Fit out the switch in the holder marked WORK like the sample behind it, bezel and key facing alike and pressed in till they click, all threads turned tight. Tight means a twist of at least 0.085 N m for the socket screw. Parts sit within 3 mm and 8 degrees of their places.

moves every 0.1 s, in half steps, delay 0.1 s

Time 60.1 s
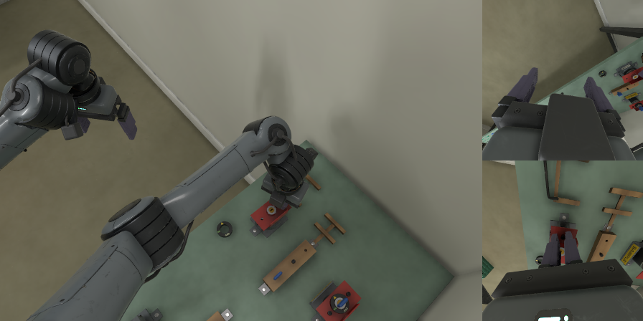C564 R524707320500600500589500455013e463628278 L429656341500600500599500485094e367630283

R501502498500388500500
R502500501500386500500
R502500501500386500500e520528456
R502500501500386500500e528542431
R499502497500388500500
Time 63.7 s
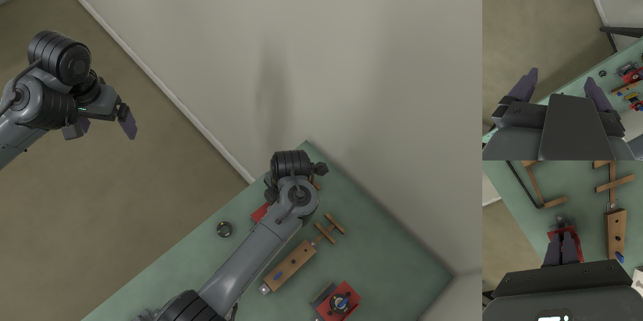C564 R523709319500600500546500411008e480643246 L429657341500600500599500485094e367630283

R502500501500608500500
R500500500500608500500
R500500500500610500500
R497500501500612500500
R497500501500610500500
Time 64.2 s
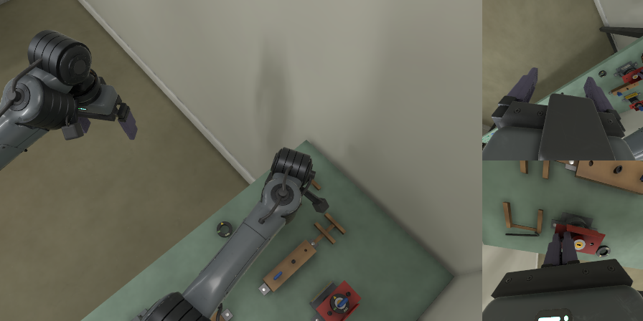C564 R524709319500600500446500416008e474645245 L429656341500600500599500485094e367630283

R497500501500608500500
R497500501500608500500
R499500502500608500500
R499502502500608500500
R499502502500610500500
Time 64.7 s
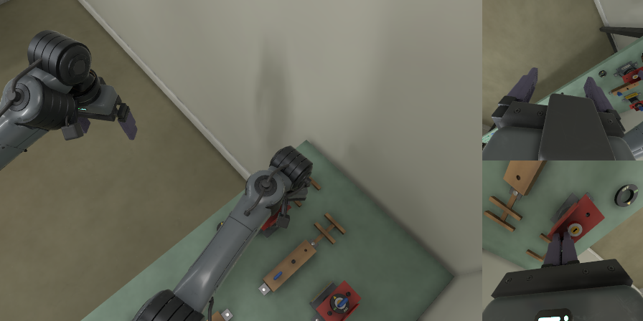C564 R524709319500600499400500504007e471645246 L429657341500600500599500485094e367630283

R499502504500614500500
R499502502500610500500
R499502502500608500500e494490532
R501502503502608501500
R501502503500608500500
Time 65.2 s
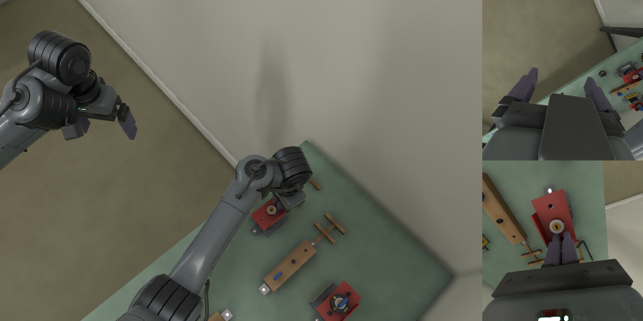C564 R523709319500600500455500589008e470643252 L429657341500600500599500485094e367630283

R502502501500608500500
R502502501501608498500
R500502500500610500500
R497502501500610500500
R497502501500608500500
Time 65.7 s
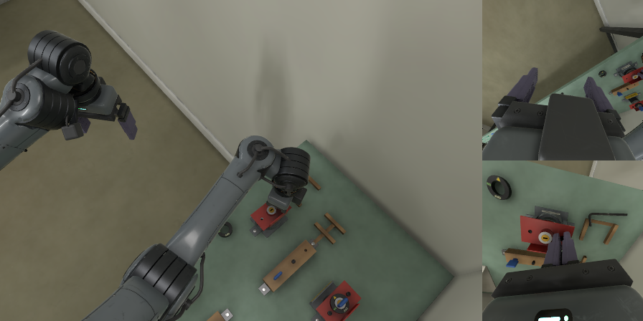C564 R524709319500600500555500583007e468638263 L429657341500600500599500485094e367630283

R497502501500608500500
R500502500500608500500
R500502500500610500500
R499502502500610500500
R500502500500608500500
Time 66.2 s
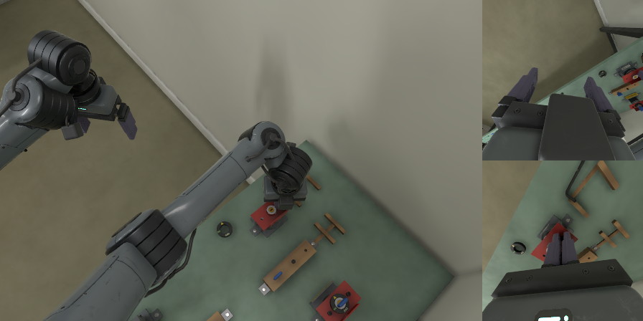C564 R524709319500600500600500494007e464631275 L429657341500600500599500485094e367630283

R499502502500612500500
R499502502502610501500e494480521
R499502502502608501500
R499502502500600500510
R499502502500562500506
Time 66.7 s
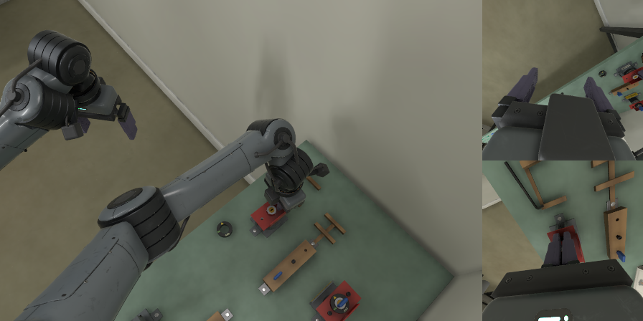C564 R523709319500600500545500411007e462624282 L429657341500600500599500485094e367630283

R500502500500522500500
hold
R502496501500496500500
R502486501501476498500
R502476501501452498500
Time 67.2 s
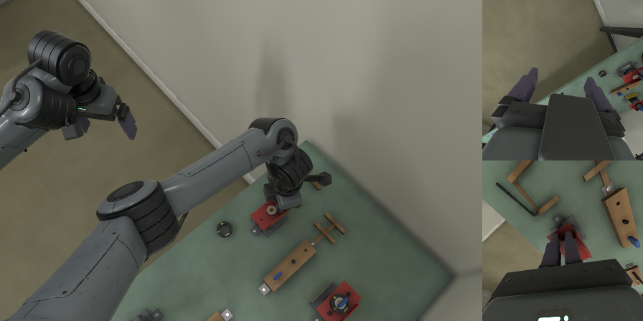C564 R523709319500600500531500405013e462622284 L429657341500600500599500485094e367630283

R500484500500424500500
R500494500499400502500e509522478
R501500498499392502500
R501502498500390500500
R500500500502388501500
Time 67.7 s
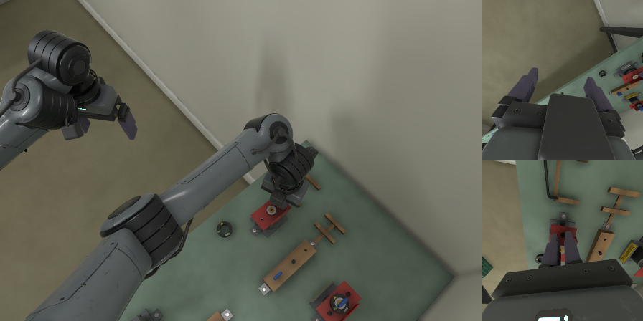C564 R523706319500600500591500459013e462626280 L429657341500600500599500485094e367630283

R499500502500388500500
R500500500500388500500e512524470
R500502500500390500500
R503500499500390500500e519528458
R504498501502390501500e528542431
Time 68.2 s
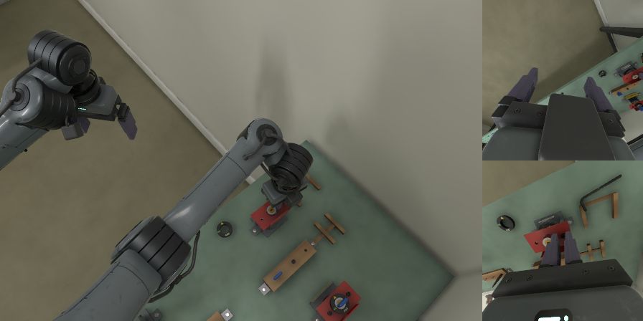C564 R523706320501600500579500561013e465632272 L429657341500600500599500485094e367630283

R501502498500390500500e527546418
R495504496499388502500
R496500500501388503500
R501498503502390501500
R503500499500390500500
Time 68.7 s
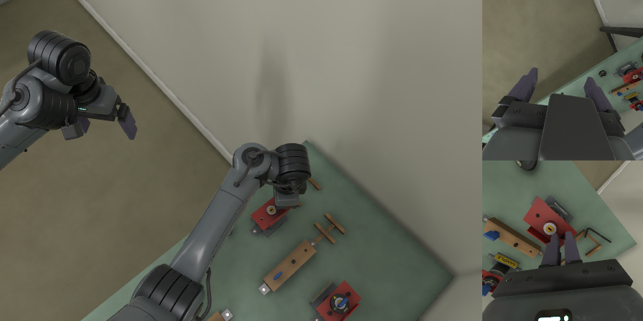C564 R523706320500600500484500599013e471642256 L429656342500600500599500485094e367630283

R501500498500390500500
R500500500502390501500
R499500502502390501500
R499500502502390501500
R500500500500390500500
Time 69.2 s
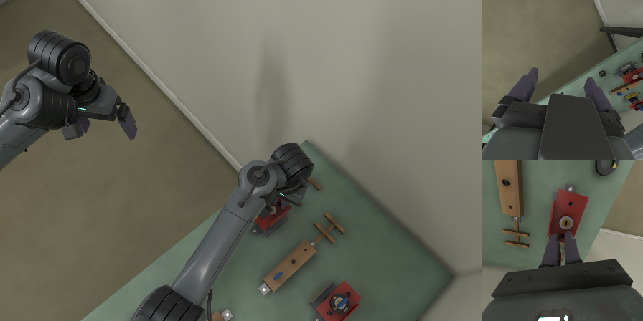C564 R523706319500600500406500534013e471645248 L429657341500600500599500485094e367630283

R500500500500390500500
R502500501500390500500
R500500500502390501500
R500500500502390501500
R500500500500390500500
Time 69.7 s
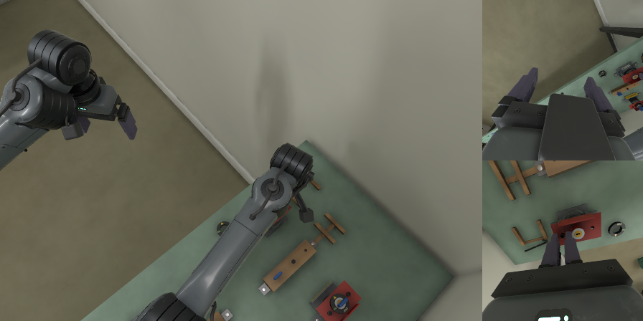C564 R523706319500600500425500434013e472645245 L429656341500600500599500485094e367630283

R500500500500390500500
R500500500500390500500
R500500500500390500500
R502500501500390500500
R500500500499390502500
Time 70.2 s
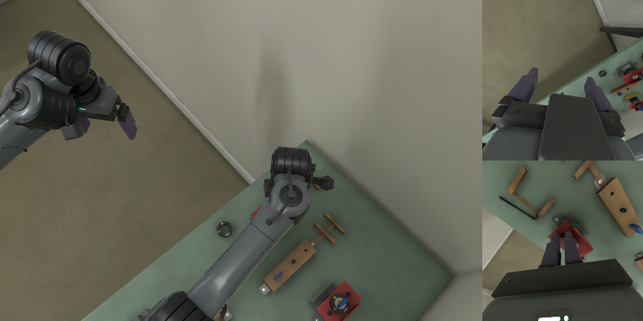C564 R523706319501600500522500402013e476644246 L429657341500600500599500485094e367630283

R500498500499390502500e520490510
R499502502500394500500
R500514500500414500500
R503522499499442502486
R500516500499470502500
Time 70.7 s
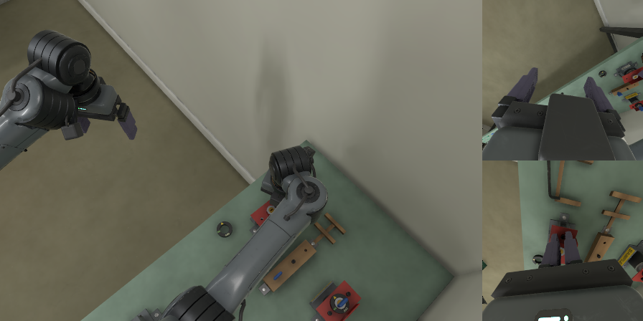C564 R524708319501600500592499460013e483641247 L429657341500600500599500485094e367630283

hold
hold
hold
hold
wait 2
R500500500502548501500
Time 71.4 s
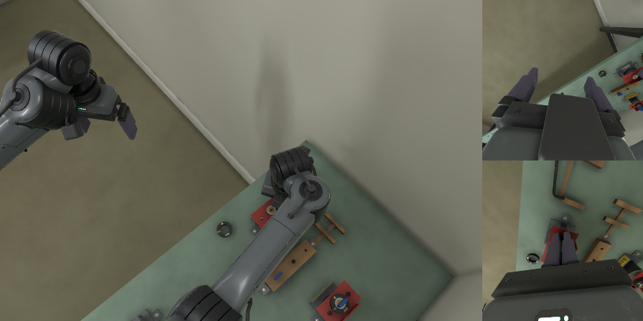C564 R523709319500600500595500467008e486640247 L429657341500600500599500485094e367630283

R500502500502596501500
R500502500500610500500
R500502500498612499500
R500502500500612500500
R500502500500612500500
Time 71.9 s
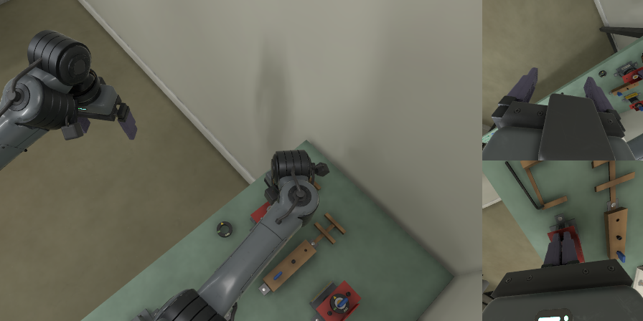C564 R523709320500600500544500410007e479643246 L429657341500600500599500485094e367630283

R500502500500614500500
R500502500500612500500
R497502501500614500500
R497502501500614500500
R498502499500612500500
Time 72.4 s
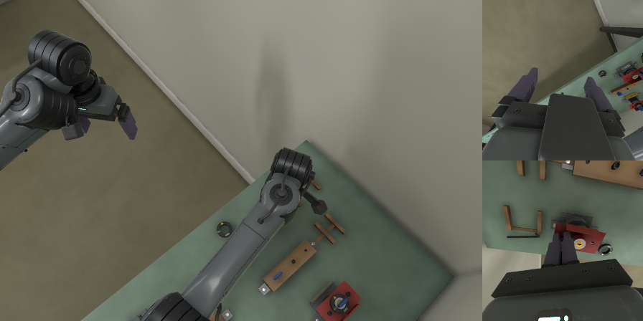C564 R524709319500600500442500419007e473645245 L429657341500600500599500485094e367630283

R498502499500612500500
R500502500500612500500
R500502500500612500500e494494521
R500502500500612500500
R499502502500612500500
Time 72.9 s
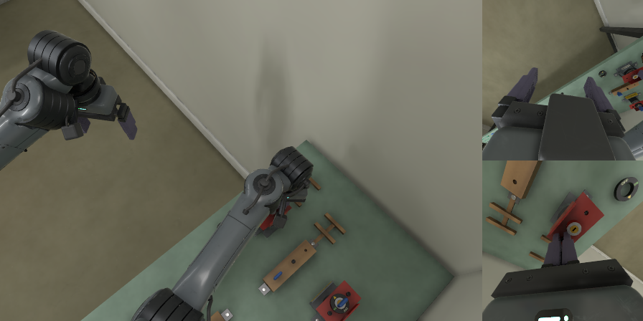C564 R524709319500600500401500513007e471645248 L429657341500600500599500485094e367630283

R499502502500610500500
R499502502500612500500
R499502502500612500500
R500502500500612500500
R500502500502610501500
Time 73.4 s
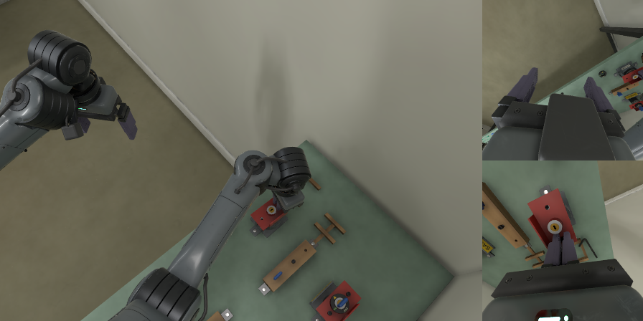C564 R523710319500600500465500594007e469642255 L429657341500600500599500485094e367630283

R500502500502610501500
R500502500500612500500
R497502501499614502500
R497502501499612502500
R497502501500610500500
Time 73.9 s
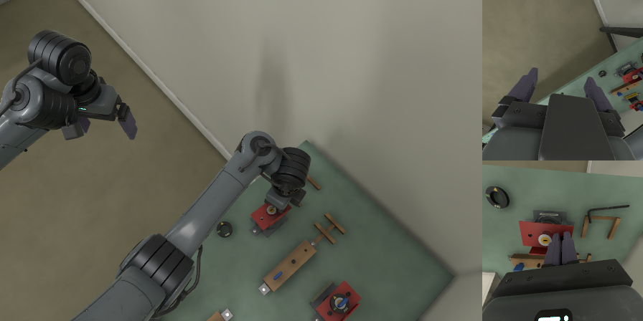C564 R524710319500600500566500575007e466636268 L429656341500600500599500485094e367630283

R497502501500610500500
R499502502500612500500
R499502502500612500500
R499502502500606500500e491482522
R497502501500568500500
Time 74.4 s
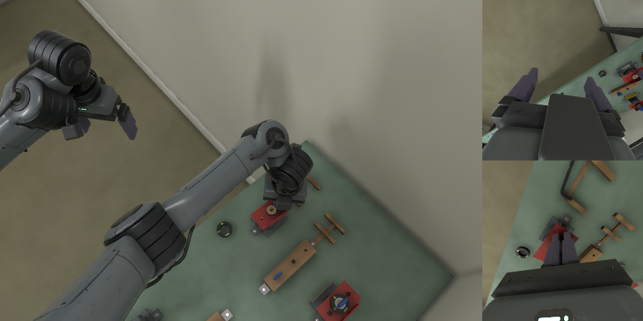C564 R524710319500600500598500480008e463628278 L429657341500600500599500485094e367630283

R498502499500522500500
hold
hold
R500502500500500500510
R500502500500500500506
hold
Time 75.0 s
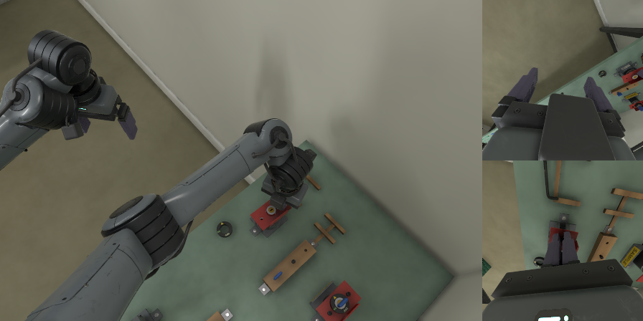C564 R523710319500600500587500451008e463627279 L429656341500600500599500485094e367630283

hold
hold
hold
hold
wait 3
R500482500500482500500
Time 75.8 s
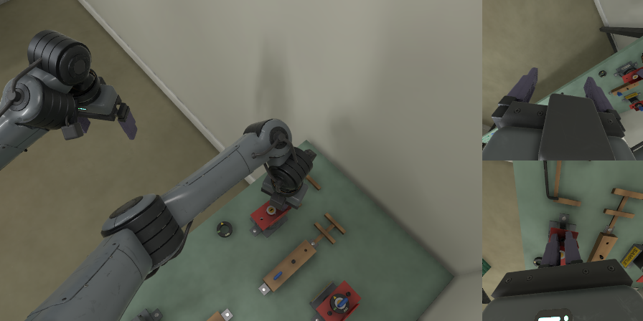C564 R523710319500600500588500452014e463627279 L429656341500600500599500485094e367630283

R500468500502466501500
R502476501500476500500e504512484
R500492500500492500500e511522472
Re513524468
R500502500e515522469
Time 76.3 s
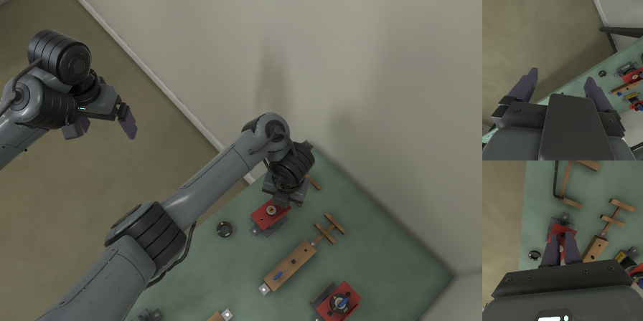C564 R523705320500600500594500467014e464629276 L429656342500600500599500485094e367630283

Re515522469
Re513522467
R500500500500500500508e513522467
R503498499501472498500e521530448
R501494496500426500500
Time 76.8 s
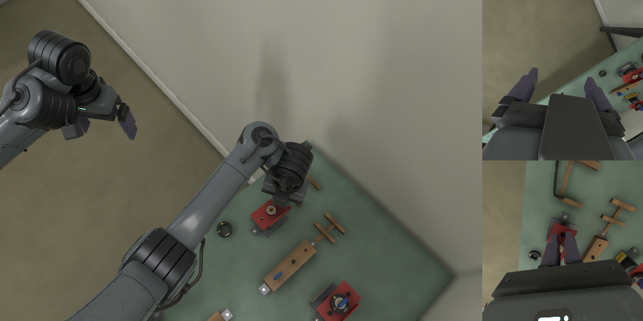C564 R524705320500600500594500467014e468635267 L429657341500600500599500485094e367630283

R499492491499398502500
R500490494502390501500
R501492492502390501500
R502494490500392500500
R504494491500392500500
